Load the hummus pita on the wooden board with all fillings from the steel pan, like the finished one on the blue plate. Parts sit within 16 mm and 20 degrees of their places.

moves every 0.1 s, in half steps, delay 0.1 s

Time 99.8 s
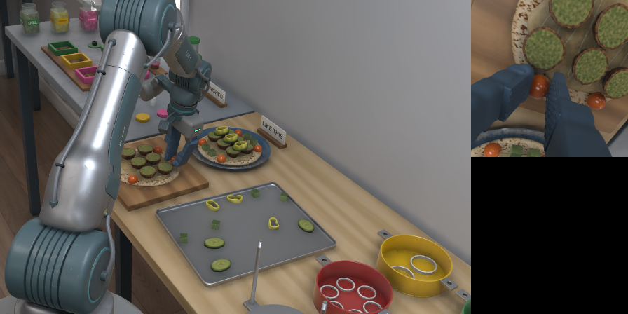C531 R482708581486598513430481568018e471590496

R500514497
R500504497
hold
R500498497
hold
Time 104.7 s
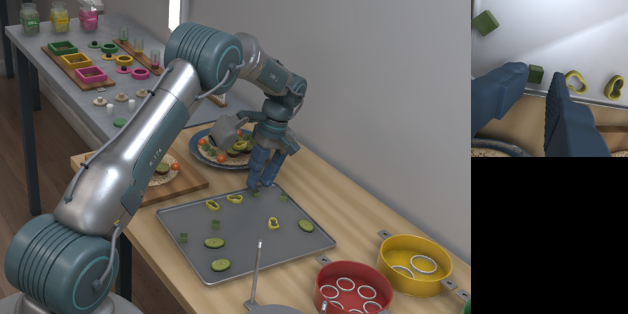C531 R532709561482598489416479451023e498603496

R496518499
R496526499
R500526497
R501522498
R503514500
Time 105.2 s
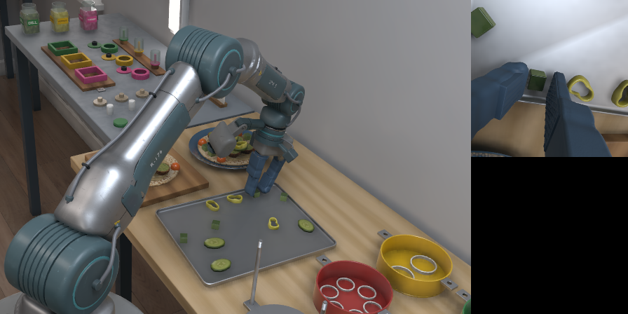C531 R532716561482598489416479451023e499605498

hold
R500500497
hold
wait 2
R498496499500500500490
hold
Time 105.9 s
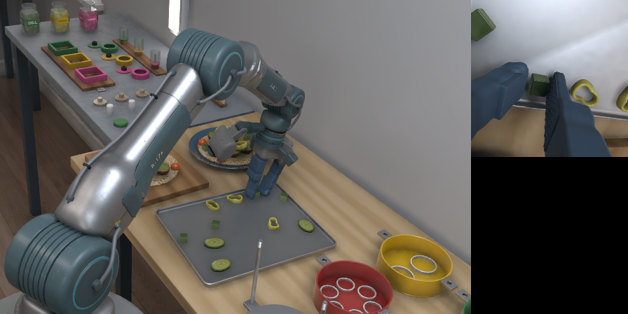C531 R532716562482598489416479451023e499606498

hold
R500498497
hold
hold
R500494497500500500497
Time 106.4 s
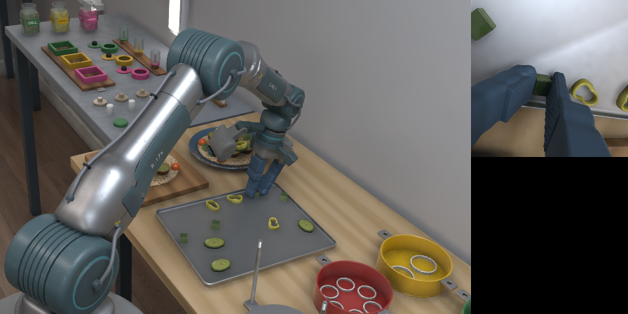C531 R532716562482598489416479451015e499606498

R500490497
R501476498
R498458499
R492440501
R478426506
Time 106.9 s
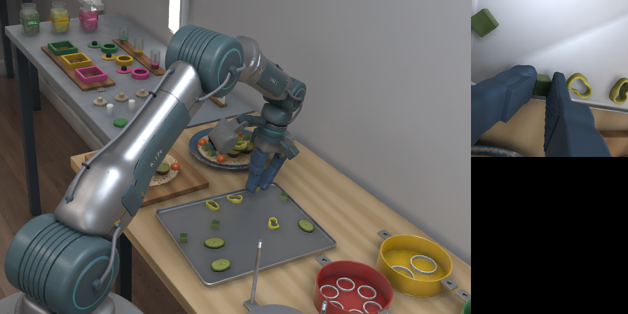C531 R532709562482598489416479451015e498603496

R456430515
R431448529500498500500
R410472537
R400488540500496500500
R398494539
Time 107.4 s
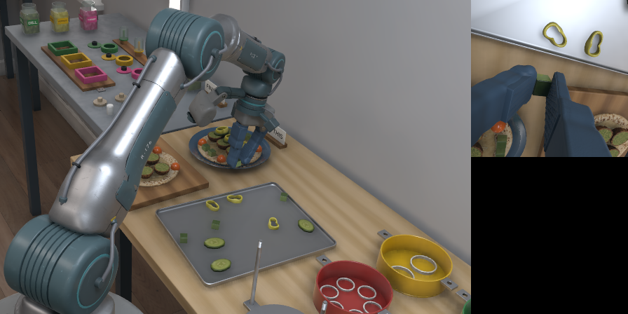C531 R514698569482598489416479450015e488597497

R398498539
R399500542500498503500
R399504542
R407510538500498500500
R419514532
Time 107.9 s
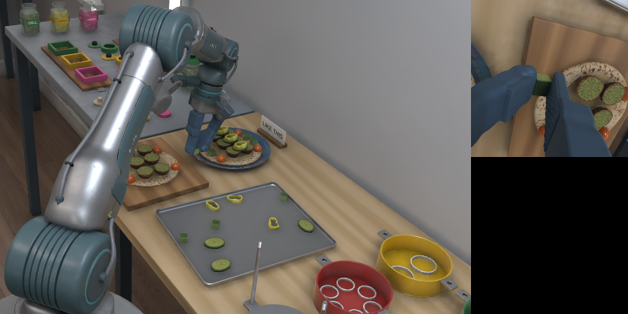C531 R489700580482598488417479448015e476599503

R439516522502498501500
R460512513
R480506507
hold
hold
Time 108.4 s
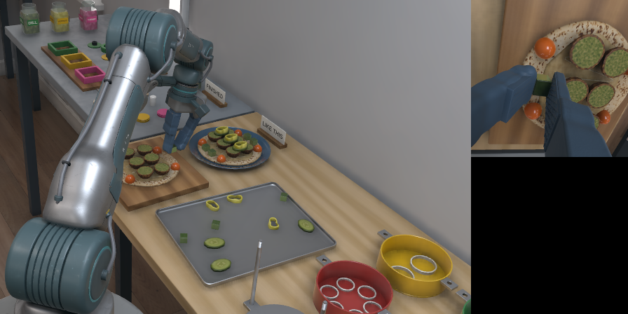C531 R479703584482598488418479447015e471602506

R501498496
hold
hold
R500508497500506500500
R500520497500510500500
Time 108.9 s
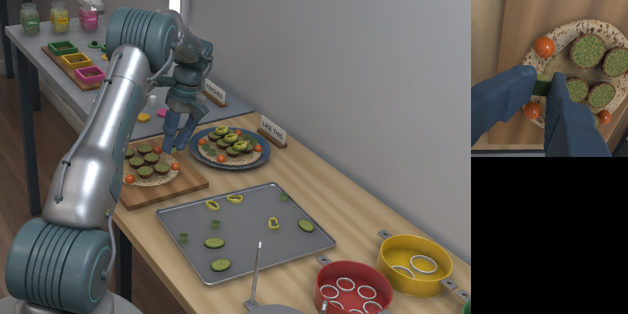C531 R479703584482598489417479449015e471602506

R500530497500508500500
R500530497
R500524497
R500514497
R501506496
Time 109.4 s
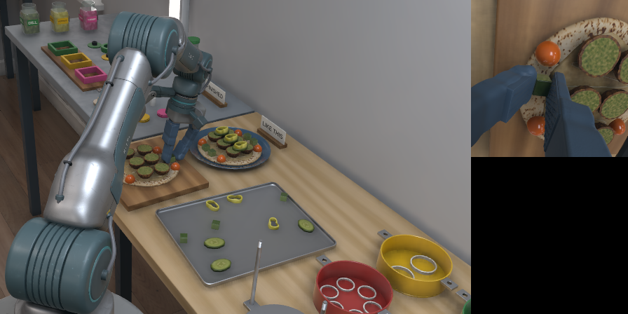C531 R479711584481598489415478452015e472604508

R501500496
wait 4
R502498497
hold
hold
R502498497500500500508
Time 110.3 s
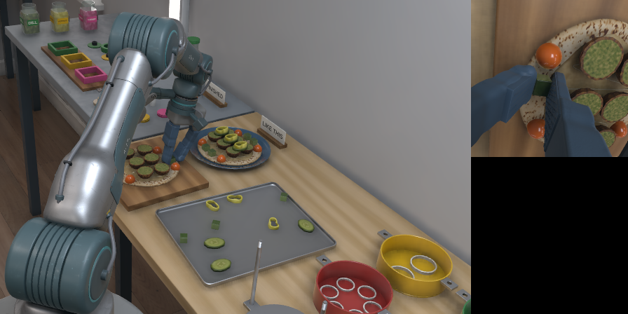C531 R479711584481598489415478451015e472604508

hold
hold
hold
R497492498
R497488498
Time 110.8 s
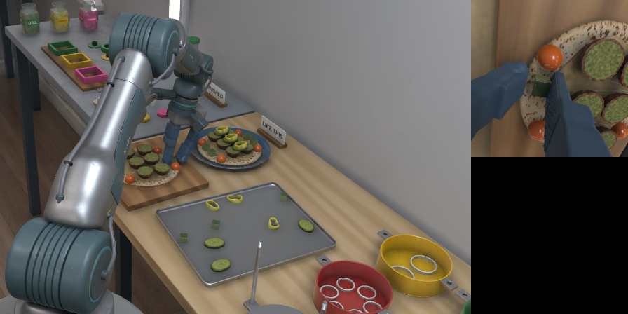C531 R479711584481598489415478452023e472604508

R498472496
R501452496
R501442488501500498500
R504450475502500497500
R510466450502498497500
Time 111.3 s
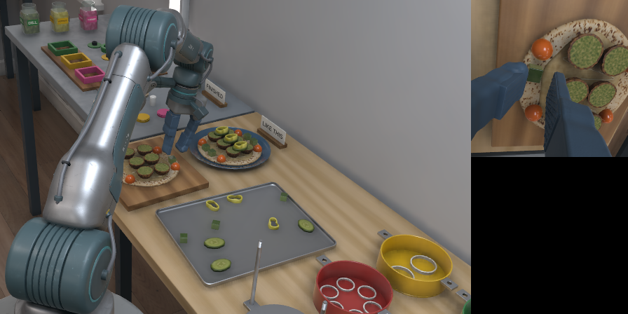C531 R479701582483598490415480451023e471598504

R517478420504498495500
R521486398505498494500
R521492388504498491500
R522496387504498491500
R525498386503498492500
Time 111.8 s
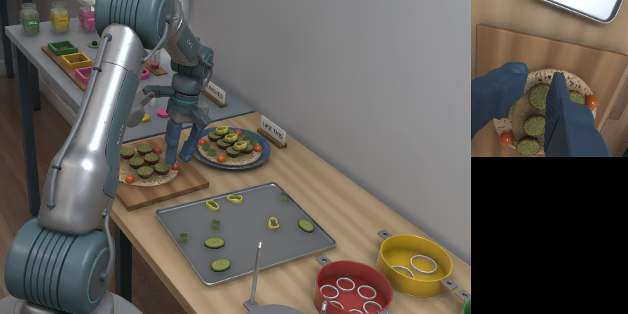C531 R484699559489599494415487449023e470580487

R523496385503496492500
R523496385503498492500
R523502385503498492500
R525514386503498492500
R522528394503498492500
